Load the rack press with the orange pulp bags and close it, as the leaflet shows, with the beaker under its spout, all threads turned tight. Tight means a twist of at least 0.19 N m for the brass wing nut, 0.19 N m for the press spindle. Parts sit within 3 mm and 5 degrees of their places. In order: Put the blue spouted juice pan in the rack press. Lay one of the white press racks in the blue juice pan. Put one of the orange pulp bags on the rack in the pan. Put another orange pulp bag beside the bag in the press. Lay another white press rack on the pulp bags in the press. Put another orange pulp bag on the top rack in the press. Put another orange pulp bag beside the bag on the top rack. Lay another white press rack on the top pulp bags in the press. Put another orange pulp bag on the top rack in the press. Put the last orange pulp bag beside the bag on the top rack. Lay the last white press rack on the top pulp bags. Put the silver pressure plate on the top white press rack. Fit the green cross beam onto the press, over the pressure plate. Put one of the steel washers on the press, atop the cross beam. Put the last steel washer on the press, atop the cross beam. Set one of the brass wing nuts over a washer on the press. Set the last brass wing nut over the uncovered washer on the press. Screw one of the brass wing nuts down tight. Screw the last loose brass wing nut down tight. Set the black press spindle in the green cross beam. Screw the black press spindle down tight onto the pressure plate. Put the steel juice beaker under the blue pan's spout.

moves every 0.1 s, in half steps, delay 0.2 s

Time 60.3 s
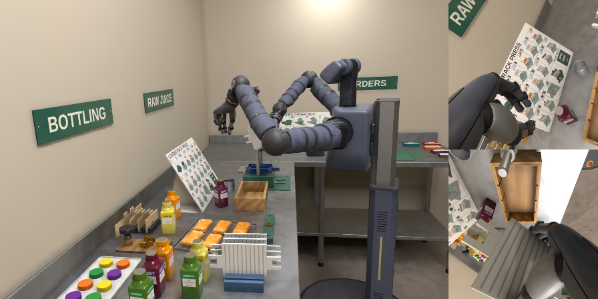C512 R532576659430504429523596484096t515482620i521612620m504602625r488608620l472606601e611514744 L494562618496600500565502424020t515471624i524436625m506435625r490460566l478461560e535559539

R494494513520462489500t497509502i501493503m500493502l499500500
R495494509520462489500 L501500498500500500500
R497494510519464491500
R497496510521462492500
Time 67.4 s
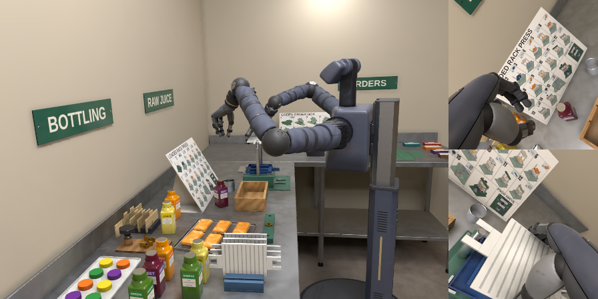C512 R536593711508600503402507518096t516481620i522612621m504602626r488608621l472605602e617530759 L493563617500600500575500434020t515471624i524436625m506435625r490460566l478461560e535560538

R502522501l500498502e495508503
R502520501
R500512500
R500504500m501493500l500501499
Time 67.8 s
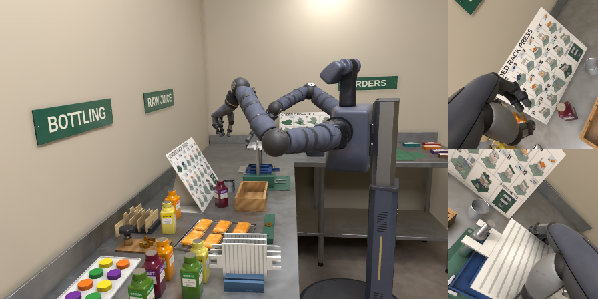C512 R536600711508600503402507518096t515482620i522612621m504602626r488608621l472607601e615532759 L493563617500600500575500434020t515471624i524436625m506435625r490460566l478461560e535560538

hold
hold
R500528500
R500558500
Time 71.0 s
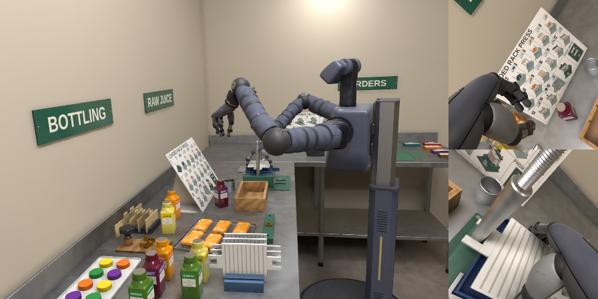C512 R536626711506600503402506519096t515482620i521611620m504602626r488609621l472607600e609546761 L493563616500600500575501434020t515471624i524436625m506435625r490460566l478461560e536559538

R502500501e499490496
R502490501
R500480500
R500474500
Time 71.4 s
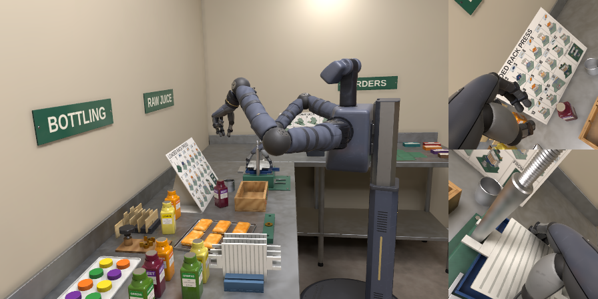C512 R536625711506600502402506519096t515482620i522611620m504602626r488608621l472607600e609544760 L493564617500600500575500434020t515471624i524436625m506435625r490460566l478461560e536559538

R501482498
R501492498
hold
hold
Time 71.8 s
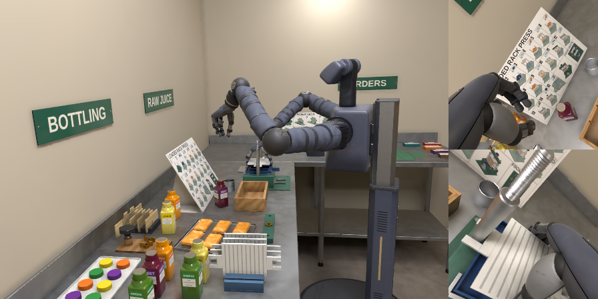C512 R536622711507600501402507519096t515482620i521611620m504602626r488608621l472607600e610543760 L493563617500600500575500434020t515471624i524436625m506435625r490460566l478461560e536559538

hold
R502506501
R500514500
R500518500502500499500
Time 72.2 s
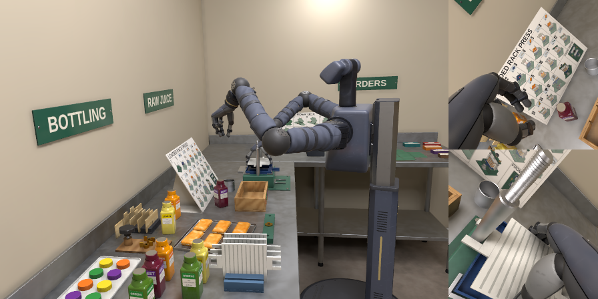C512 R536622711508600501402507519096t515482620i521611620m504602626r488608621l472607600e610543760 L493563617500600500575500434020t515471624i524436625m506435625r490460566l478461560e536559538

R500518500
R500516500
R500514500
R502514501
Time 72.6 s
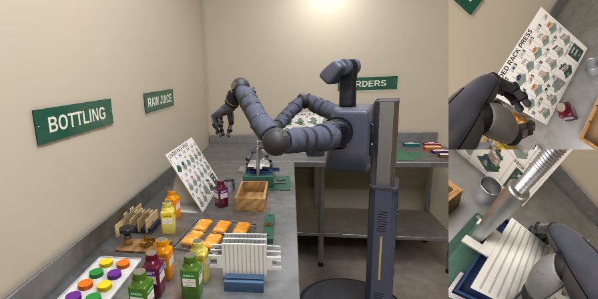C512 R536625711508600502402507519096t515482620i521611620m504602626r488608621l472607600e608545760 L493563617500600500575500434020t515471624i524436625m506435625r490460566l478461560e536559538

hold
hold
hold
R501502502
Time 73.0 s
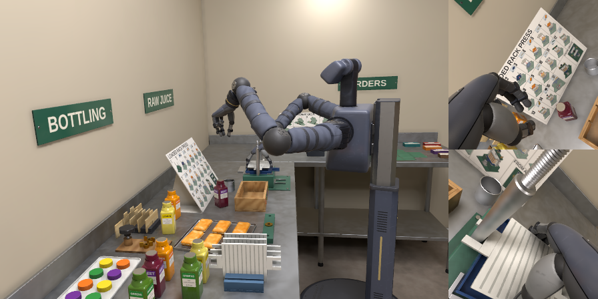C512 R536626711506600503402505519096t515482620i521611620m504602626r488608621l472607600e608545760 L493563616500600500575500434020t515471624i524436625m506435625r490460566l479461560e536559538

R501490502
R500480500
R500474500e504478495
hold
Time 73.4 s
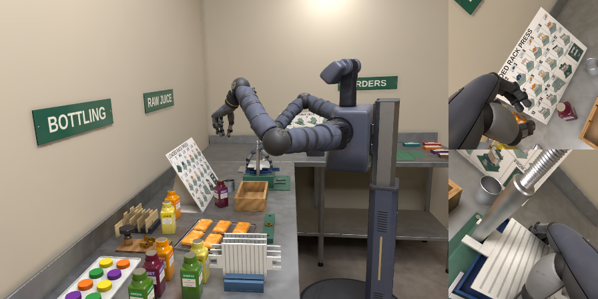C512 R536625711507600503402507519096t515482620i521611620m504602626r488608621l472607600e609544760 L493564617500600500575500434020t515471624i524436625m506435625r490460566l478461560e536559538

R501492498
hold
hold
R500510500501500502500
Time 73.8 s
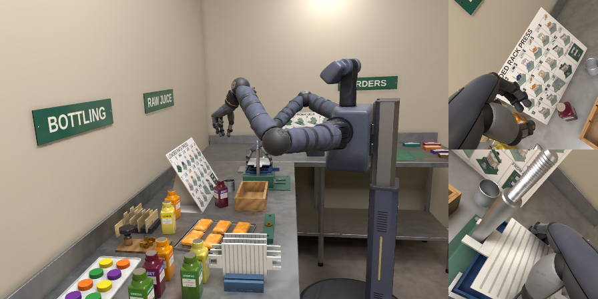C512 R536622711508600502402507519096t515482620i521611620m504602626r488608621l472607600e609542760 L493563616500600500575500434020t515471624i524436625m506435625r490460566l478461560e536559538

R500518500501500504500
R502522501501500504500
R502518501502500507500
R500516500502500507500
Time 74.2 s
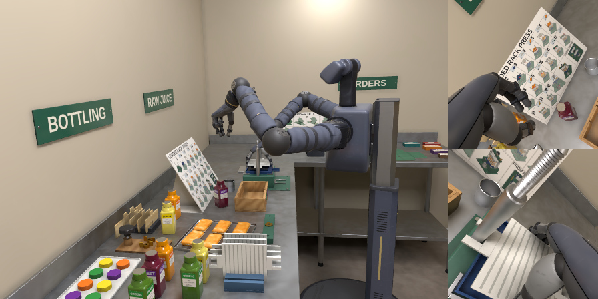C512 R536624711506600503402506519096t515482620i521611620m504602626r488608621l472607600e609544760 L493563617500600500575500434020t515471624i524436625m506435625r490460566l478461560e536559538

R500510500500500506500
R502508501
hold
R500506500501500498500
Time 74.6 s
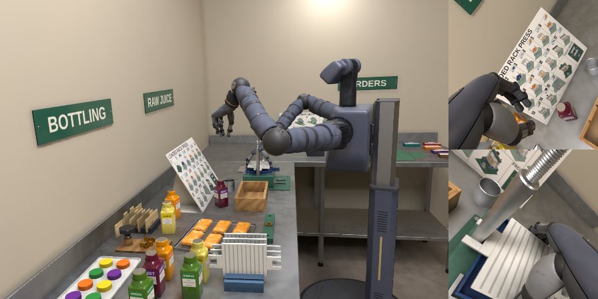C512 R536626711501600504402501519096t515482620i521611620m504602626r488609621l472607600e609546761 L493563617500600500575500434020t515471624i524436625m506435625r490460566l478461560e536559538

hold
hold
Lt499508502i501490501m500496501r500500501
Lt498529502i500472500m500484501r499499515l500501504
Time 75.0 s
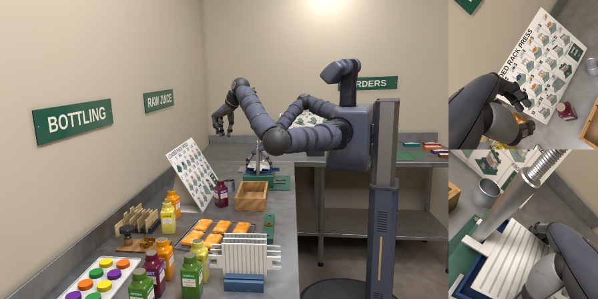C512 R536627711501600504402500519096t515482620i521611620m504602626r488608621l472607600e609546761 L493563616500600500575500434020t515471624i524436625m506435625r490460566l478461560e536559538

Lt498547495i500447490m500460497r497476542l499493529
Lt500553484i497450485m498447487r496435545l495460545
Lt501540480i497462482m498454484r498412522l489422526
Lr500431498l491421496
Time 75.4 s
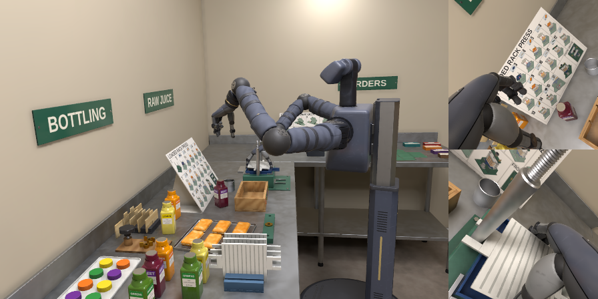C512 R536627711501600504402500519096t515482620i521611620m504602626r488608621l472607600e609546761 L493563616500600500575500434096t514514622i524388619m506399623r488439607l478455589e536559538

Lm499487492l496454483
Lt501503497r501490494l501486488
Rt498507502i501496502m500495501r501495501 Ll500495494
Rt499502501i500499501m500498501r500498501 Ll500496495
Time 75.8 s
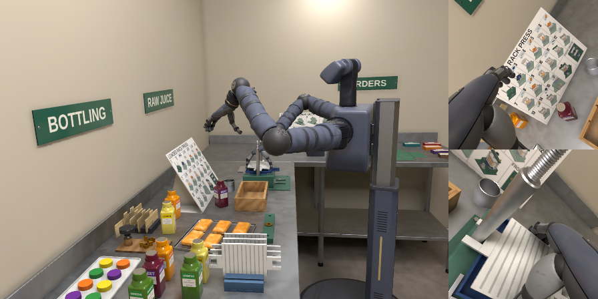C512 R536627711501600504402500519096t515482620i521611620m504602626r488608621l472607600e609546761 L493563616500600500575500434096t515536607i521370607m504371609r487370605l469379588e536559538

Rt500499499i500501499m500501500r500501500l500501499 Ll500497497
Rt500498499i500502499m500502500r500503499l500502498 Ll500499499
R502506501t500497498i500503498m500503500r500503498l500504497 Ll500499499
Rt502496498i500504497m500504499r500504497l500505497
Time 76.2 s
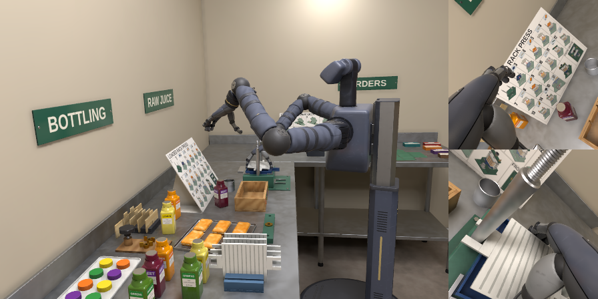C512 R536627711501600504402500519096t515480619i521612620m504603626r488609621l472607600e609546761 L493563617500600500575500434096t515537606i521370607m504370609r488369604l469375584e536559538

Rt503494496i500509494m500512493r500511492l500507495 Ll500499499
Rt499495496i500510493m500514492r500509494
Rt498500499i500507496m500515492r500505496
Ri500500501m500520491
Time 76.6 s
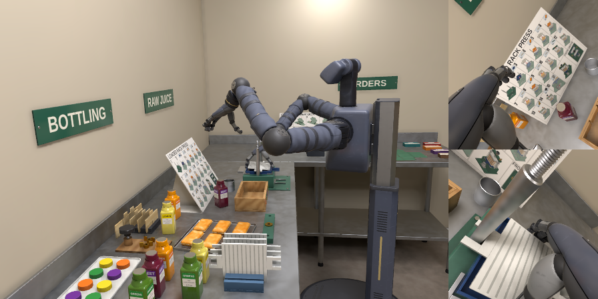C512 R537628711501600504402501519096t517473615i521621614m504606622r488619614l472614595e609547761 L493563617500600500575500434096t515537606i521370607m504370609r488369604l469375583e536559538

R496492501i500495504m499521491r500499501 L495504494500502500500t500496504i500505504m500504504r500505504l501504505
R493462502i500494504m499522491 L482522463498518499500t500489509i500513510m500512510r500512510l503510511
R491430503m499521491e518456497 L470544428498534501500t500488509m500512510r500512510l502510511
R496418499m500502500e521450494 L466554406499542502500t500490507i500512509m500513509r500512509l501511510
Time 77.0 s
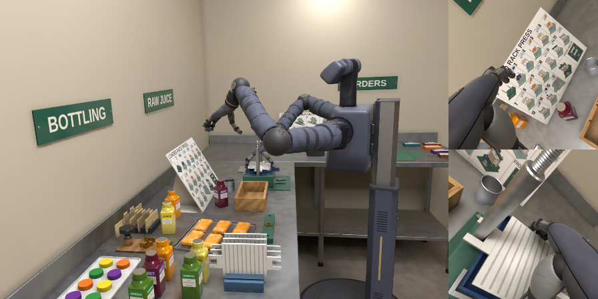C512 R537625711501600504402501519096t515475616i521619616m504623615r488619614l472615594e610545761 L492565614500600499571500430096t515533610i521375611m504374613r488374608l470378588e537560536

R499414496m500491505e523452494 L472552401499544502500t500493504i500512507m500512507r500513508l500511509
R502416499m500489506e523458494 L475550404499544502500t500496503i500506504m500506503r500506504l500505504
R502416507m500493504e526462496 L476550409499544504500t500496502i500505503m500505503r500506503l500505503
R508422528e544472507 L477556409499546504500t500496503i500502502
